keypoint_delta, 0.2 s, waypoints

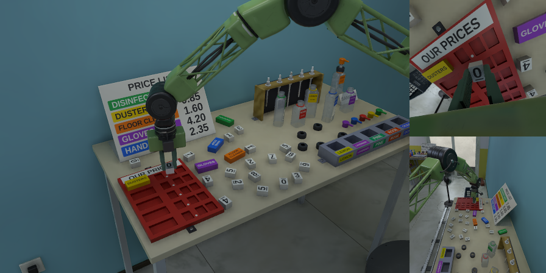R -126 661 880, 1 100 0, 97 -1 23, 24. Base. Camera 1540, -1 52 85, 100 2 0

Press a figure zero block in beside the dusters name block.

R471510511526500502475500500 B500500500
